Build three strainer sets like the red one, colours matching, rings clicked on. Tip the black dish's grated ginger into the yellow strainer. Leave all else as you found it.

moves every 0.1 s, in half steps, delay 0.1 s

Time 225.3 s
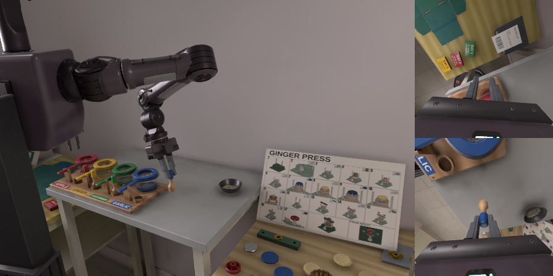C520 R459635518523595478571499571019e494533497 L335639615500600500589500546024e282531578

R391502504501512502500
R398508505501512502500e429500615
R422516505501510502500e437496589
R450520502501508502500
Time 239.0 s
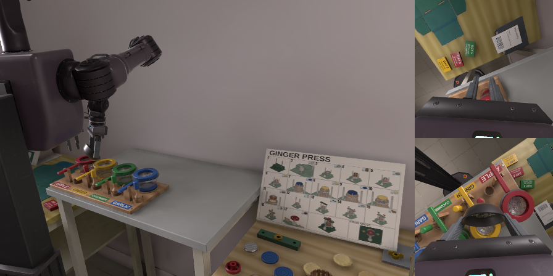C520 R373630574474596485450500587089e446526550 L335639615500600500589500546024e282532578

R507510501483500528500
R507508501483500528500
R510504502484500530500
R510502502484500530500
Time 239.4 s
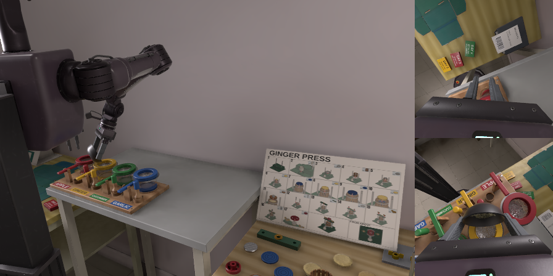C520 R374633575454585473450500587089e455534548 L335639615500600500589500546024e282532578

R510500502484500530500
R510496502483500528500
R510494502483502528500
R510496502484502530500
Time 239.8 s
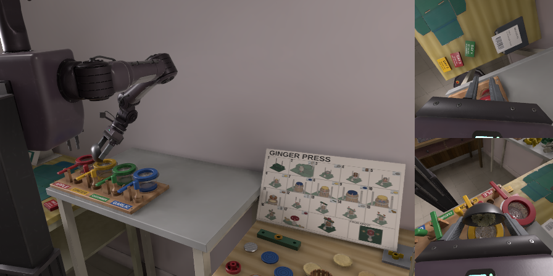C520 R376633576437568463450500587089e459542545 L335639615500600500589500546024e282532578

R510496502484500530500
R510496502484500530500
R510498502484500530500
R510498502483500528500
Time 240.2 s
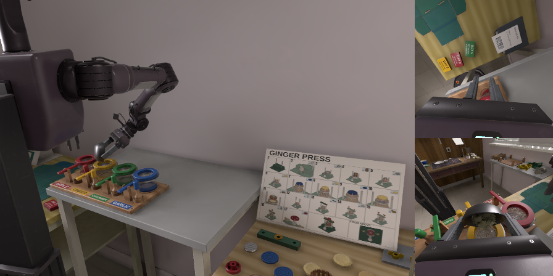C520 R379632577423546456450500587089e459550544 L335639615500600500589500546024e282532578

R510498502483500528500
R510500502483500528500
R507500501487500524500
R504498500491500518500
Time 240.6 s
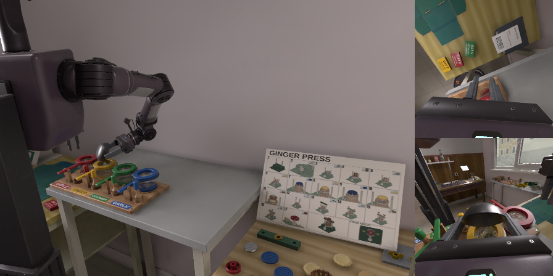C520 R381633578416523451450501587089e455559545 L335639615500600500589500546024e282532578

R503498496
R502498495499500503500
hold
hold
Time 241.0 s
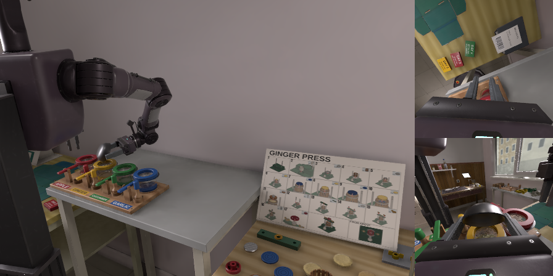C520 R381633579414516451450500587089e452563545 L335639615500600500589500546024e282532578

R497494495505500491500
R495488494511500481500
R492486493515500475500
R493486490517500472500
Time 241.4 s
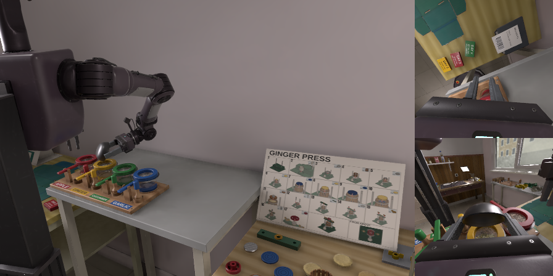C520 R380631578416527452450500587089e455559545 L335639615500600500589500546024e282532578

R501476493515504475500
R513464496510510480500
R539462490511514477500e558448467
R565464482514516473500
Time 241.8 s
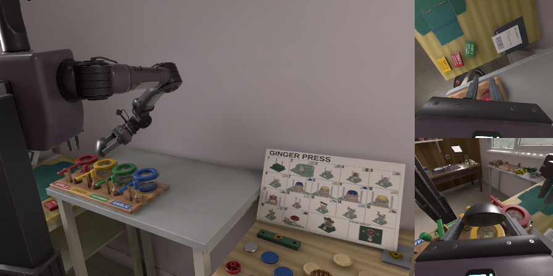C520 R381626577421547460455500589089e464549542 L335639615500600500589500546024e282532578

R580476477513518471500
R585490474511518472500
R588500475510518471500
R588506475509518469500
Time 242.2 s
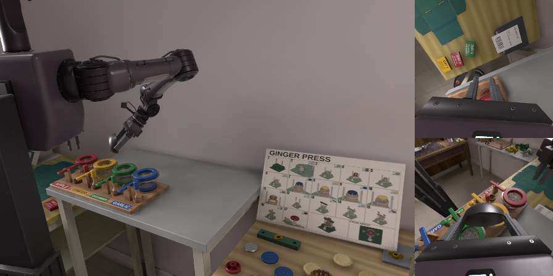C520 R399622573429567476468500595089e479538528 L335639615500600500589500546024e282532578

R588512475509516469500e533468448
R588516475507516468500
R588516475505518469500
R588518475505518469500
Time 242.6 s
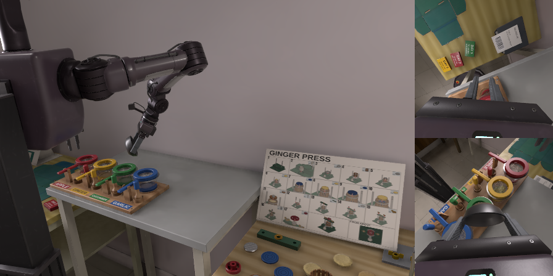C520 R419625568446583490482500598089e487531515 L335639615500600500589500546024e282531578

R588520475504518467500e520506455
R588520475504518467500e516508459
R587520473502518468500e512502465
R587522473499518467500e509506473
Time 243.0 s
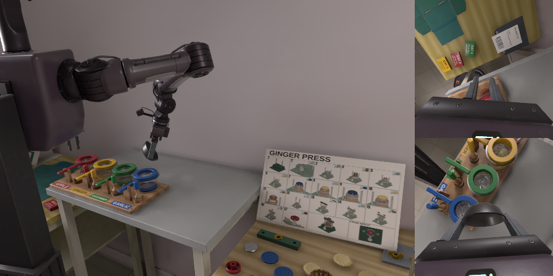C520 R439630562467594499496500600089e492532503 L335639615500600500589500546024e282532578

R587524473499518467500e506514477
R587524473499518467500
R587524473497518466500
R586524471495518467500e504516494
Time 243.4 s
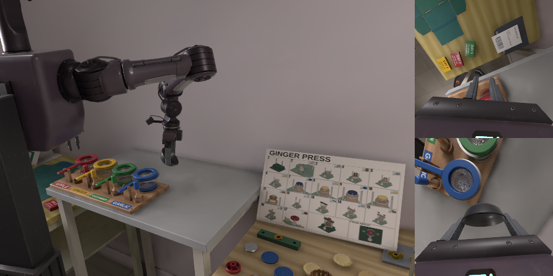C520 R459635557492600501510500600089e494534496 L335639615500600500589500546024e282532578

R586524471495518467500
R587526469493518468500
R583526470493518468500
R583526470491518469500
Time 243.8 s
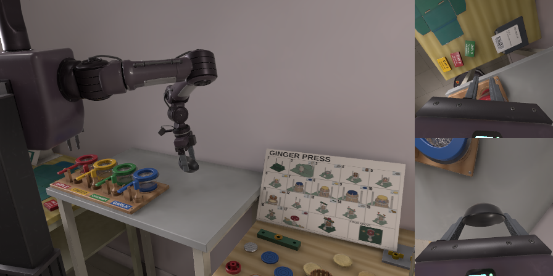C520 R479641550516599496524500597089e495537494 L335639615500600500589500546024e282532578

R583526470491518469500e493506532
R581526469490518469500e491506540
R581526469490518469500e491510545
R580528468487518469500
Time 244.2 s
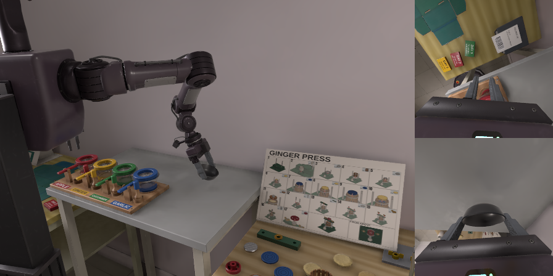C520 R498648544537592485537500593089e494538499 L335639615500600500589500546024e282532578

R578530468487518469500
R571532472486518471500
R553530476489516477500
R534524483491512482521
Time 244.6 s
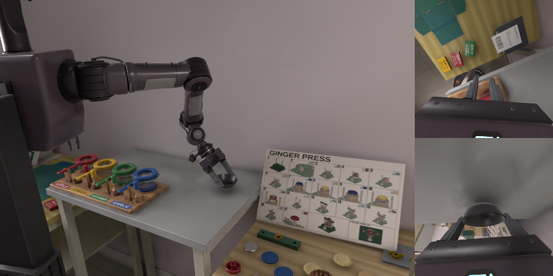C520 R515655538553579469550500587089e490544510 L335639615500600500589500546024e282532578

R515514490495506489500
hold
R496498497
hold
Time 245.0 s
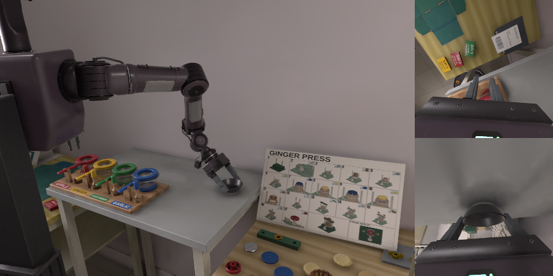C520 R518658536557574464554500584095e487549516 L335639615500600500589500546024e282532578

hold
hold
hold
hold
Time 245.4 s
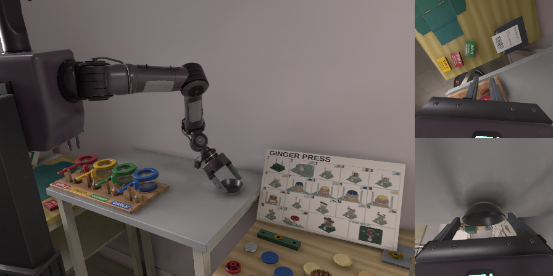C520 R518658536557574464553500585110e487549516 L335639615500600500589500546024e282532578

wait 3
R496496497
hold
R497498499
hold
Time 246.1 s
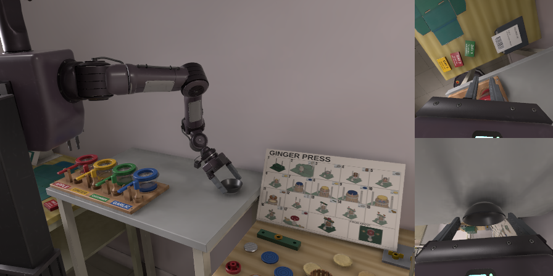C520 R518658536557574464553500585110e487549515 L335639615500600500589500546024e282532578

hold
R497482499
R496462497
R490442489503500505500
R484428477508500512500
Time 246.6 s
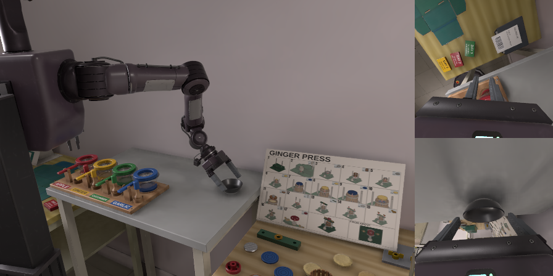C520 R518655536557574465553500585110e488547514 L335639615500600500589500546024e282532578

R478424468511500517500
R474430466511500519500e524464408
R478446473511500517500e514476424
R484464481509500513500e507486445
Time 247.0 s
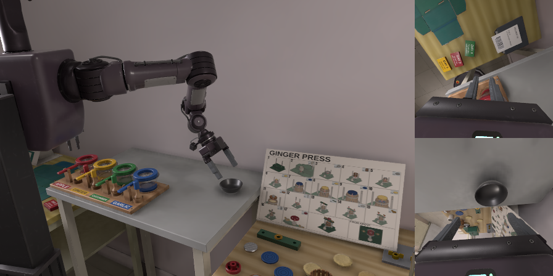C520 R513639531548583471553499585110e495537494 L335639615500600500589500546024e282532578

R491482491504500509500e502490477
Re500496500
R497498499
hold
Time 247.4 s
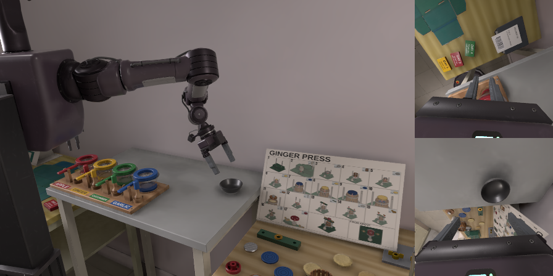C520 R511634528542587474553500585110e496535486 L335639615500600500589500546024e282532578

hold
hold
hold
hold
